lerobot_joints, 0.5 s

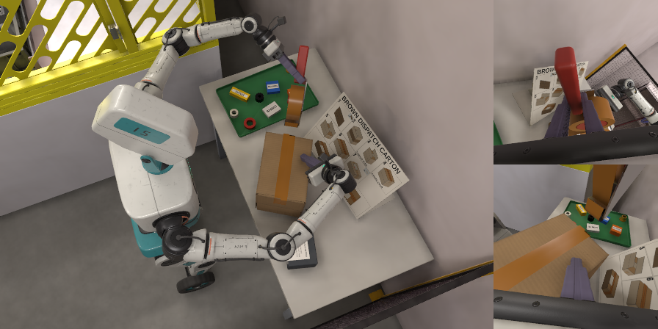R joints 77 22 -72 53 -61 82 -79, 564 -25 210, -18 72 -67, 97 25 1, 0. L joints 81 56 -60 84 117 -59 15, 615 195 400, 46 -76 -46, -34 -63 70, 22. Torso joints 386. Base. Camera 172 -559 1664, 11 37 -92, 95 -32 -1
{"right_j1.pos": 77.4, "right_j2.pos": 21.6, "right_j3.pos": -71.8, "right_j4.pos": 52.7, "right_j5.pos": -61.2, "right_j6.pos": 81.6, "right_j7.pos": -78.5, "right_grip.pos": 0, "left_j1.pos": 80.7, "left_j2.pos": 56.2, "left_j3.pos": -59.6, "left_j4.pos": 83.9, "left_j5.pos": 117.1, "left_j6.pos": -59.5, "left_j7.pos": 14.8, "left_grip.pos": 17, "t1.pos": 385.8, "forward.pos": 0.0, "left.pos": 0.0, "turn_left.pos": 0.0}

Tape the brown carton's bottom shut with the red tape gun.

{"right_j1.pos": 76.9, "right_j2.pos": 21.1, "right_j3.pos": -72.7, "right_j4.pos": 52.3, "right_j5.pos": -62.2, "right_j6.pos": 81.4, "right_j7.pos": -78.5, "right_grip.pos": 0, "left_j1.pos": 83.2, "left_j2.pos": 55.5, "left_j3.pos": -59.6, "left_j4.pos": 84.9, "left_j5.pos": 114.8, "left_j6.pos": -60.4, "left_j7.pos": 17.1, "left_grip.pos": 9, "t1.pos": 385.2, "forward.pos": -0.1, "left.pos": 0.0, "turn_left.pos": 0.0}
